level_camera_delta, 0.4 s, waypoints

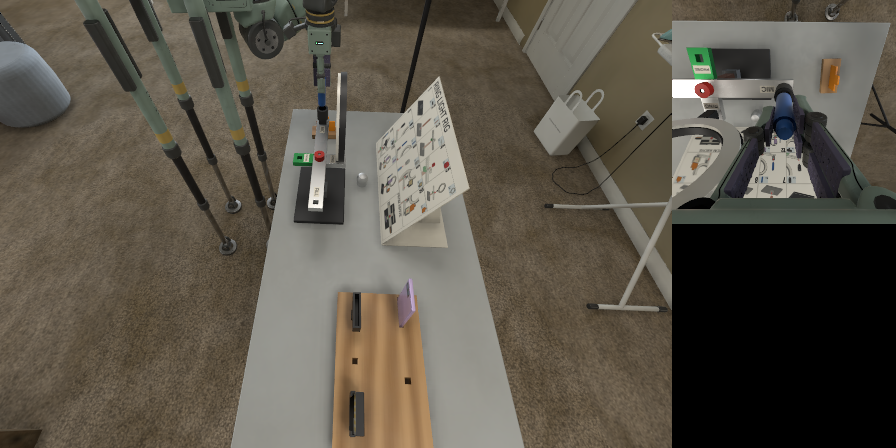R -31 463 745, 0 100 0, 4 0 100, 20. Base. Camera 1475, 1 84 54, 100 -2 0

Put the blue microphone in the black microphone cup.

R501504500500500500480 B500500500
